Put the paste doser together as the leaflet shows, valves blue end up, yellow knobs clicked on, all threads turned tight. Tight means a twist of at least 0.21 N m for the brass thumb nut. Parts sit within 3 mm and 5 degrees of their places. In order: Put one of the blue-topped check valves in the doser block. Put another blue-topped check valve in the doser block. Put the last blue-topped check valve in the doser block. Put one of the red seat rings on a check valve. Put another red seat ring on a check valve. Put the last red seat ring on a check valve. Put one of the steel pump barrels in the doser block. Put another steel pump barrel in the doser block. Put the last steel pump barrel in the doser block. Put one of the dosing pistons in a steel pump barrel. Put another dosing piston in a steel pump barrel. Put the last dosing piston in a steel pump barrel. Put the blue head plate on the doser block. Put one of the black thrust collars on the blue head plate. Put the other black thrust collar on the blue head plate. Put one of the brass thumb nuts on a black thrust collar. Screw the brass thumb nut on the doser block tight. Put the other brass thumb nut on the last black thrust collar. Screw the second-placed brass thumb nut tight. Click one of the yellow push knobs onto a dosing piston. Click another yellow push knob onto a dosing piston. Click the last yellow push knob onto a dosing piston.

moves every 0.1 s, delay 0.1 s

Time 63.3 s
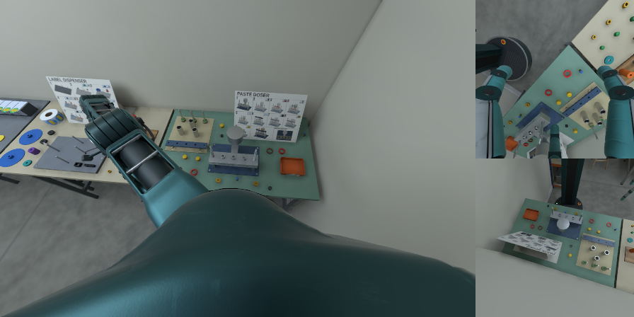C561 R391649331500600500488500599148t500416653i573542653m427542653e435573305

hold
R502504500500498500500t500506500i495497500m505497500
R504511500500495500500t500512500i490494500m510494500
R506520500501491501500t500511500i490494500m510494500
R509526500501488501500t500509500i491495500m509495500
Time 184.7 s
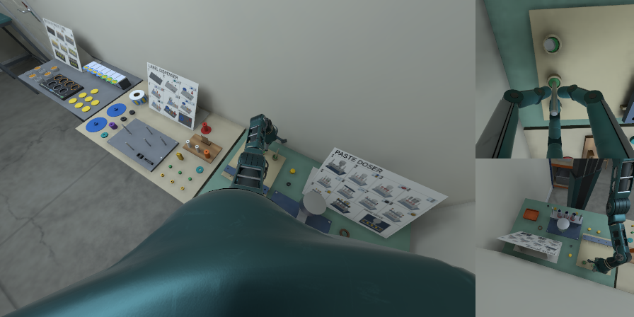C561 R540696379500600499410500457012t500485650i512507650m488507650e510622309

hold
hold
hold
Rt500505500i497498501m503498501
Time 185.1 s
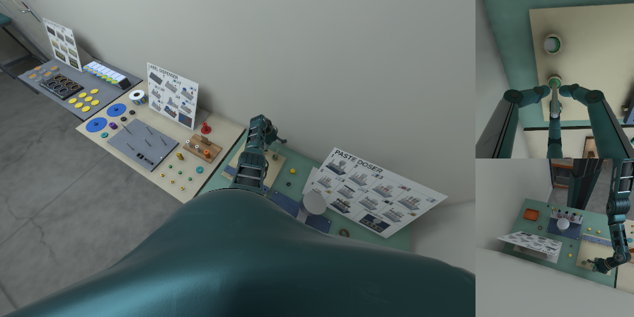C561 R540697379500600500410500457019t500482652i515509652m485509652e510621309

hold
Rt500505500i496498500m504498500
Rt500505500i495497500m505497500
Rt500505500i495497500m505497500
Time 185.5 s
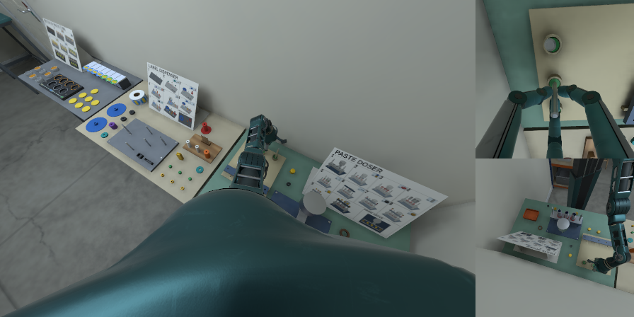C561 R540697379500600500410500457010t500487652i512507653m488507653e510621309

Rt500500499i495497500m501500500
Rt500503498i496497497m505497497
Rt500509496i490494493m512493493
Rt500511495i488493492m514492491
hold
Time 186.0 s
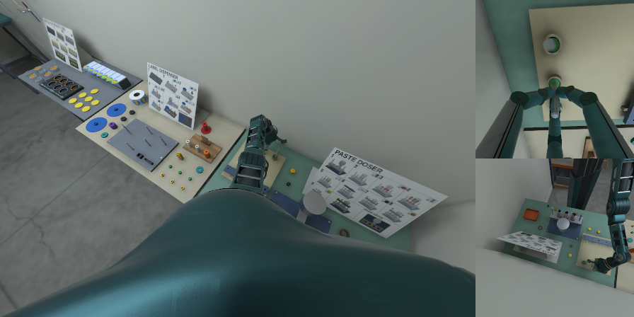C561 R540697379500600500410500457005t500490652i509505652m490506653e510621309

R500496500
R500490500
R499482498500502500500
R498475494500505500500
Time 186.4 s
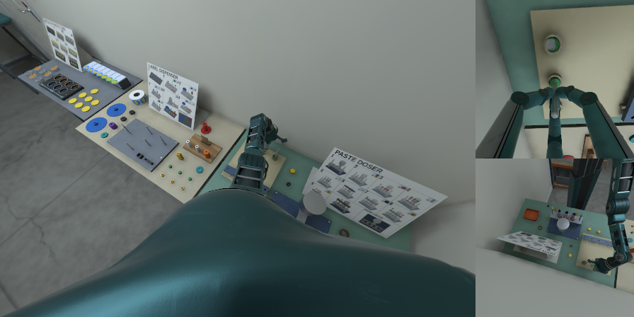C561 R540694379500600500409500458005t500490652i509505652m490506652e510622308

R495473485500507500500t500511494i486492491m515491491
R492474471500508500500t500512494i484491490m516490490
R491476459500507500500t500513492i483490488m518489488
R493478454499505500500t500513493
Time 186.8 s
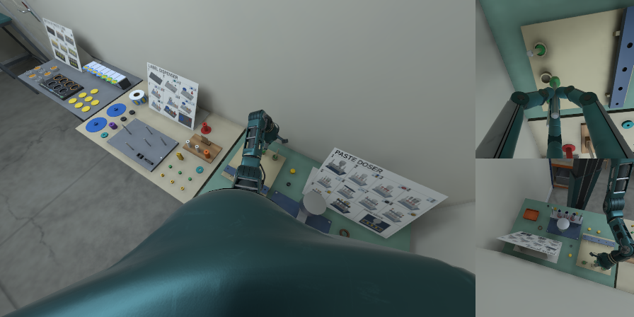C561 R537682370501600501405501467004t500490652i509505652m490506652e508630301

R497480452499504500500
R501482451499503500500i483490489
R504484451498503501500
R507484451498503501500
